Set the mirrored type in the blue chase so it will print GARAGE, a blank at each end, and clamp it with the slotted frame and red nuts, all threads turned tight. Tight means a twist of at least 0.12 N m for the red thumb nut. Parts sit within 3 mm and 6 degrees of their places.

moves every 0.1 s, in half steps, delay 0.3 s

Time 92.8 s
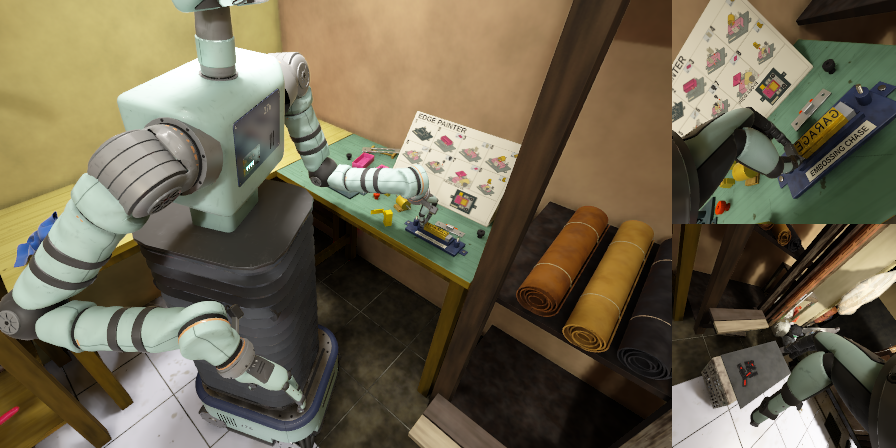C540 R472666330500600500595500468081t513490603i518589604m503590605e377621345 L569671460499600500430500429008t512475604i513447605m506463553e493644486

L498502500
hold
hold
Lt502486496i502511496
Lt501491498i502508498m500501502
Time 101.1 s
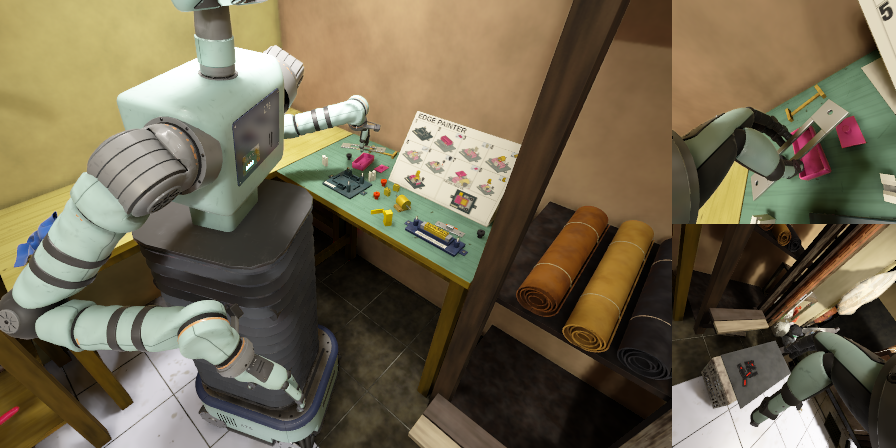C540 R472666330500600500595500468081t513490603i518589604m503590605e377621345 L529659551501600500469500405029t513482604i520441605m506440605e449628525

L511498404498516500500e513528464
L519500404498516500500i499506499e525532461
L528498408498514500500t500491498i499505499e539534459
L535498411498514500500t500493499m499504499e547532459
L542500413498514500500t500495499i499504499m499503499e553530458
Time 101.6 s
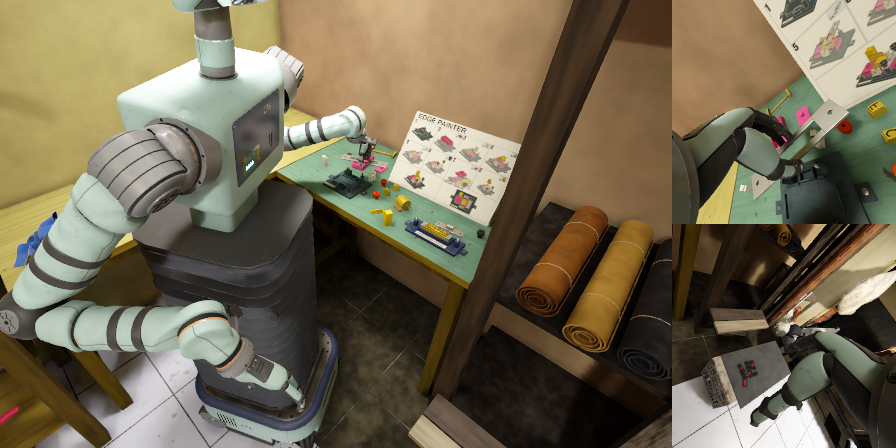C540 R472666330500600500595500468081t513490603i518589604m503590605e377621345 L529658522500600501454501411028t513481605i521441605m506440605e448635513

L545500416498514500500i500503499m500502499e555526457
L547500418500514500500t501495499i500503500e558522459
L548500420500514500500t501494499e560518460
L550500421498516500500t501491498i499505499m500504499
L553500423498516500500
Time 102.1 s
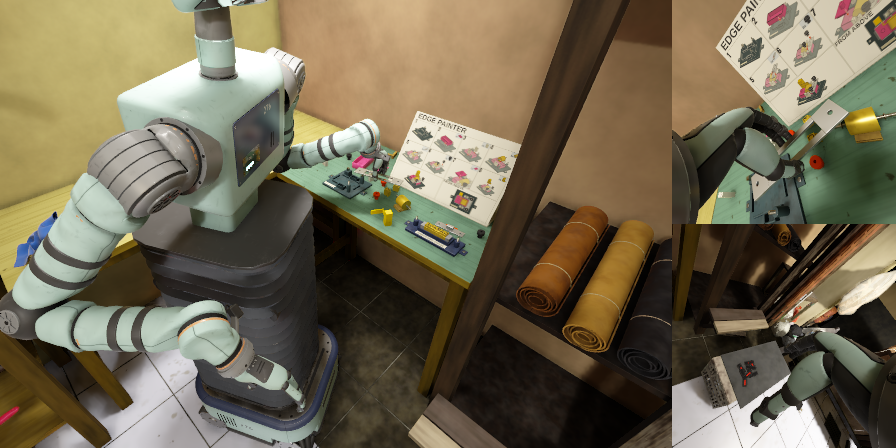C540 R472666330500600500595500468081t513490603i518589604m503590605e377621345 L541659498500600501443500418029t513482605i520441605m506440605e462643502

L555502424498514500500
L555502426500514498500e562500470
L555502426500512498500t501490498e563496474
L558504427498508499500t501489498i500506499m499505499e563494465
L558508429e562492459
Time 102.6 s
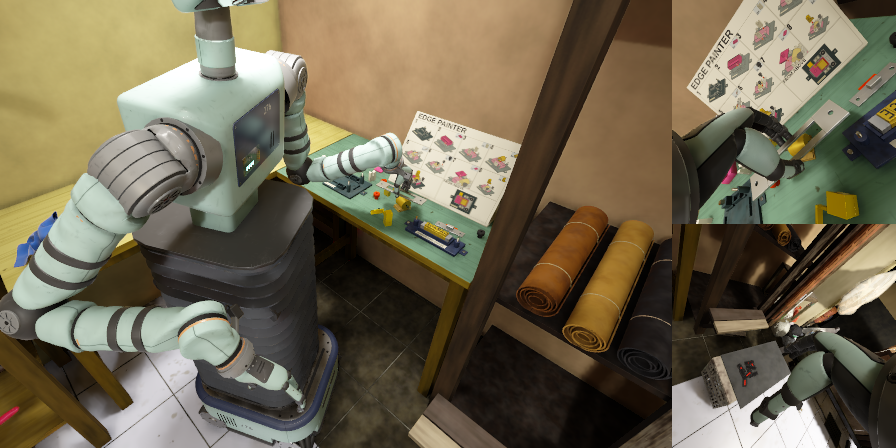C540 R472666330500600500595500468081t513490603i518589604m503590605e377621345 L554660479499600500433500426029t513482604i520441605m506441605e476646492

L556510430500502500500e560488458
L550514438t500490498e553486466
L541518450t500491499i499505499m500504499
L527522468498500499500t500492499i499504499m500503499
L514522484t501493499
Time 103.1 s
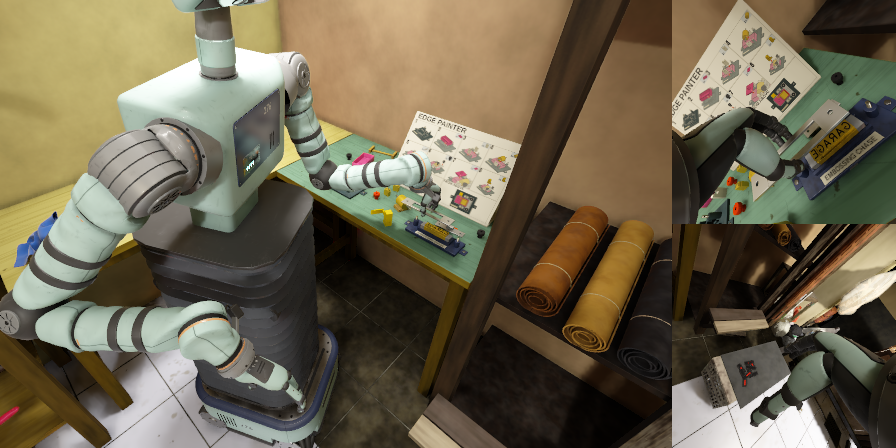C540 R472666330500600500595500468081t513490603i518589604m503590605e377621345 L571662458499600501429500430028t513482604i521441605m505441605e494644482

L505514495t501494499i499503499m500502499
Lt500495499
Lt500496500i500502500
Lt500494499i500503500
Lt500491498i500505499m500503499
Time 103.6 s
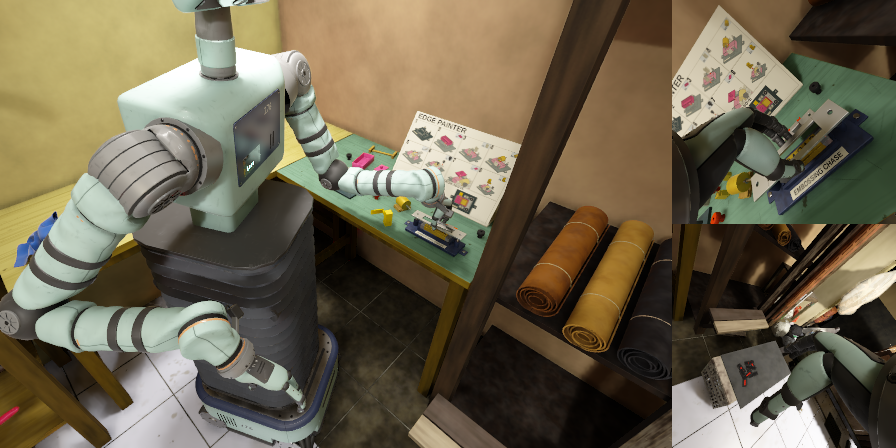C540 R472666330500600500595500468081t513490603i518589604m503590605e377621345 L576668452500600500429500430029t513482605i520441605m505441605e501642478

Lt500492498i500504499
L497496503t500494499
L497496505
Lt501491498i499505499m500504499
Lt501490498
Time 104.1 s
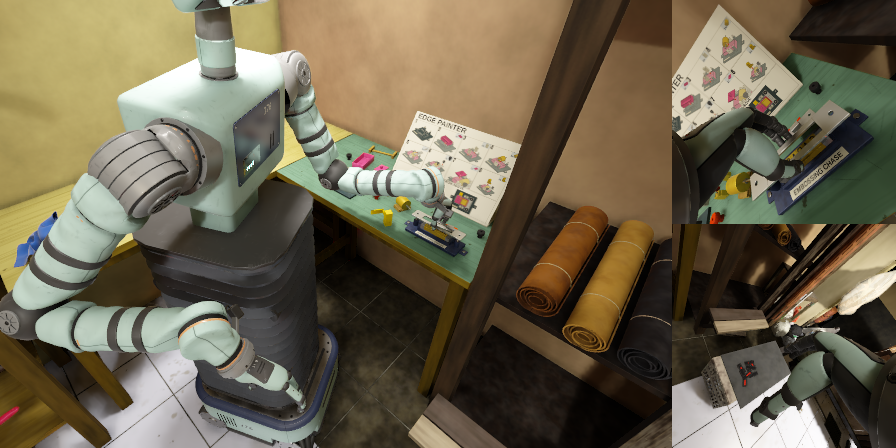C540 R472666330500600500595500468081t513490603i518589604m503590605e377621345 L576668452500600500429500430029t513482604i520441605m505441605e501642478

hold
hold
L499498502498500500500
L499502502498498499500
L499502502
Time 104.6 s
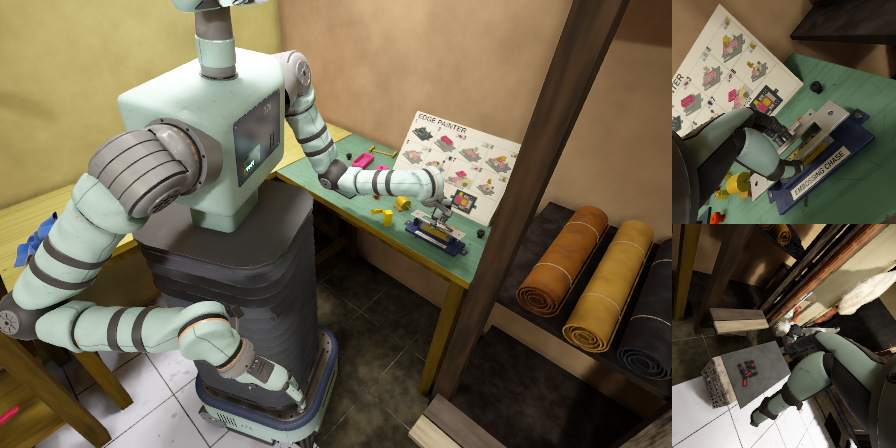C540 R472666330500600500595500468081t513490603i518589604m503590605e377621345 L576668452500600500429500430029t513482604i520441605m505441605e501642478

L499502502e507498513
L500502502e510496516
L500502500498500500500e507496513
L498502500
L498504500
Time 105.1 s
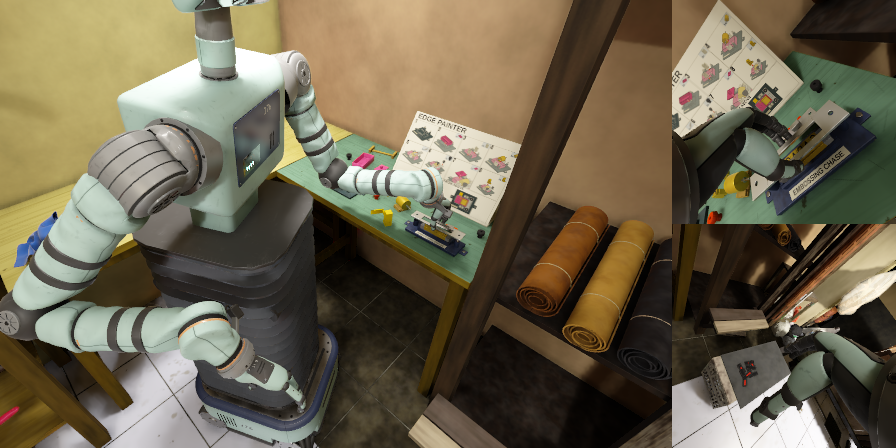C540 R472666330500600500595500468081t513490603i518589604m503590605e377621345 L576669453500600499430500429029t513482604i520441605m505441605e501642480

hold
hold
hold
L498500500
L498504500
L499504502
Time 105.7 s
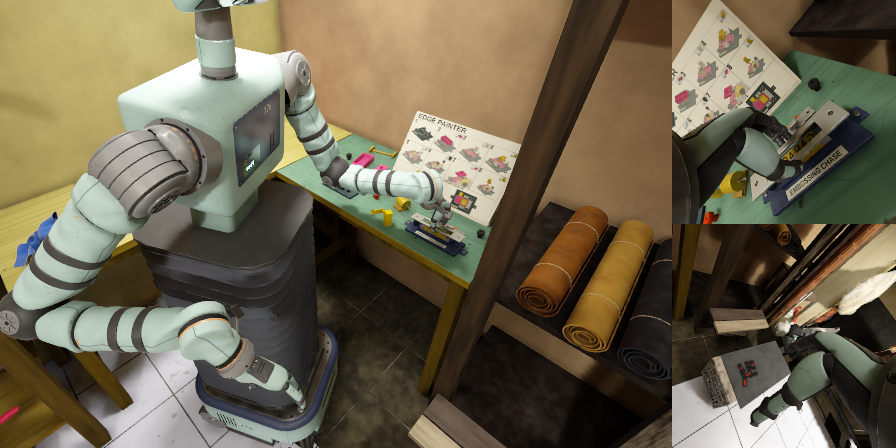C540 R472666330500600500595500468081t513490603i518589604m503590605e377621345 L576670452500600499430499429029t513482604i520441605m505441605e502641482

L499504502
L499502502
L498500500
hold
hold
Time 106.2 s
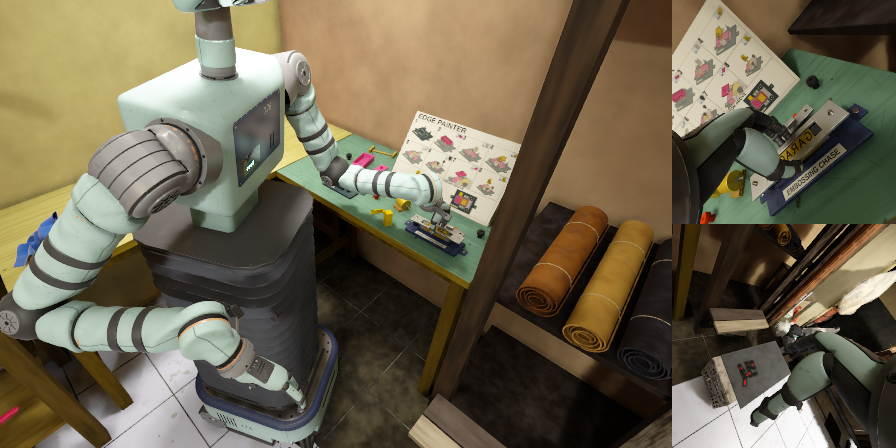C540 R472666330500600500595500468081t513490603i518589604m503590605e377621345 L576672452500600499430499429029t513482604i520441605m505441605e502641482

hold
L499500502t501495499i500502499m500502499
Lt501500500i500501500m500501500
L499500502t500501500i500499500m500499500
Lt500502500i500498500m500498500
L500500500t500502500i500497500m500497500
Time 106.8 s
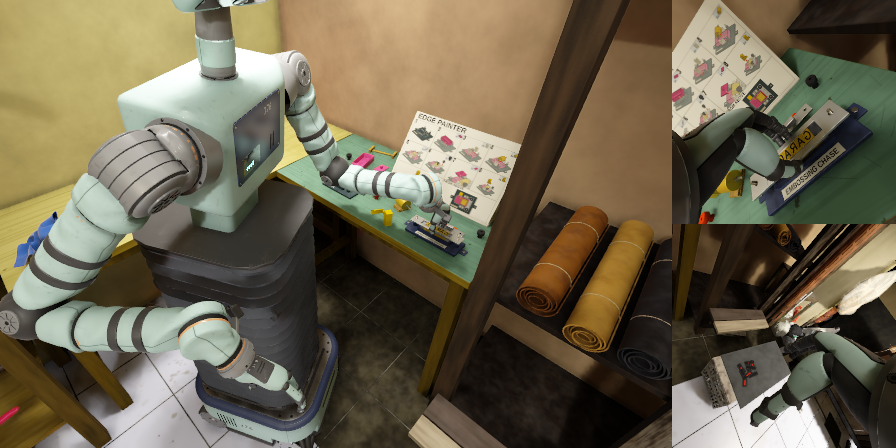C540 R472666330500600500595500468081t513490603i518589604m503590605e377621345 L576673452500600499430499429029t513482604i520441605m505441605e502641482

L500498500t500503500i500497500m500497500
L499490502t500505500i500493500m500493500
L499480502
L498470500
L497460503
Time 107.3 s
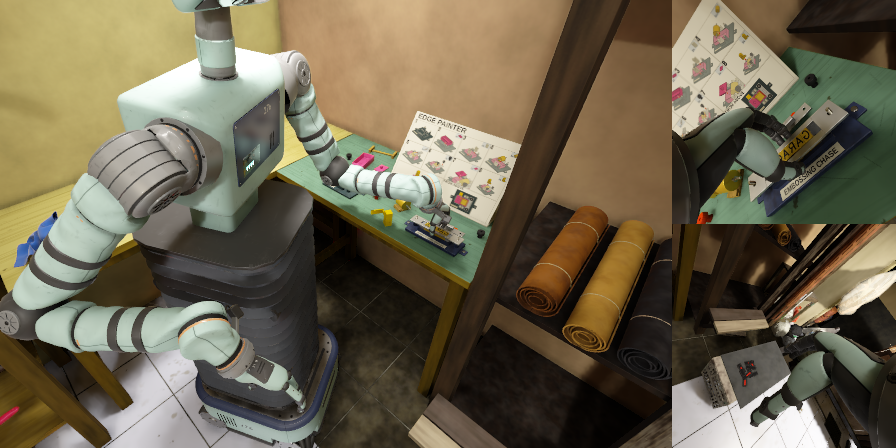C540 R472666330500600500595500468081t513490603i518589604m503590605e377621345 L576673452500600499430499429036t513486605i520437605m505437605e502641482

L493456512500502500500e498500499
L486454526e492502508
L474462550502504500500e476508527
L462472570502506500500e460512547
L457482581500506500500e454508561
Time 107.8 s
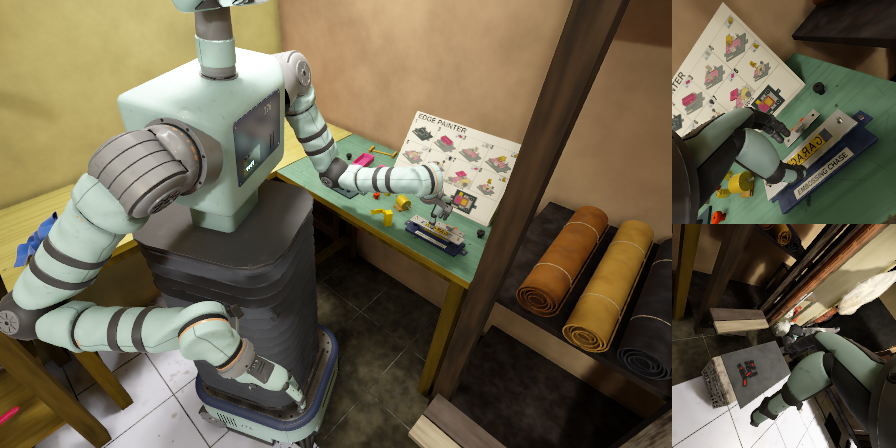C540 R472666330500600500595500468081t513490603i518589604m503590605e377621345 L576665453500600498429499429045t513489604i520432605m505432605e501641481

L454490588500506502500e448502571
L455496590500506502500e445494578
L457498589500506500500e445486582
L459498589502504500500e445478584
L463498590502504500500
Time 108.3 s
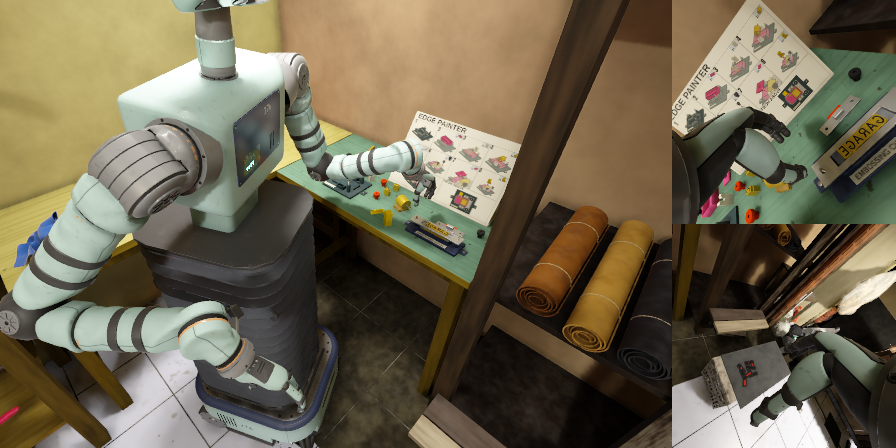C540 R472666330500600500595500468081t513490603i518589604m503590605e377621345 L566659472500600499426499433045t513489604i520432605m505432605e490643495

L465500591500506502500
L465502591500506502500
L467506591500506500500
L469510590500506500500e439440569
L475518579502504500500e448446555
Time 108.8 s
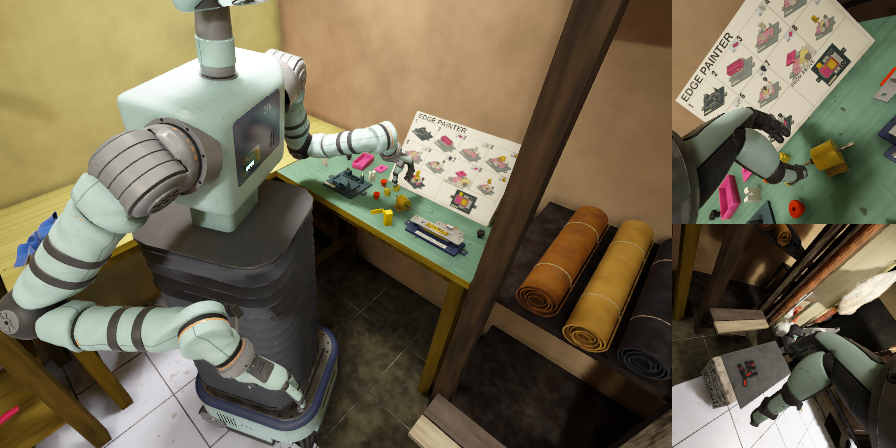C540 R472666330500600500595500468081t513490603i518589604m503590605e377621345 L555659497500600499422499437045t513489604i520432605m505432605e474636518

L481526565502504500500
L489528544500504500500
L494522524500504500500
L499512511
hold
